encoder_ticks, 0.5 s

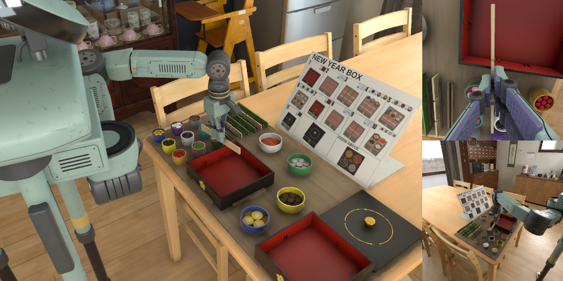R joints -96 106 84 118 74 88 46, 574 242 816, 0 1 -100, -93 -37 -1, 3. Torso joints 544. Base. Camera 241 -670 1523, 25 76 -60, 94 -34 -3
961,3251,3000,3386,2886,3052,2566,3,544,0,0,2048

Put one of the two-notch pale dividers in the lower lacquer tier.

978,3288,2956,3566,2834,3008,2300,0,544,0,0,2048
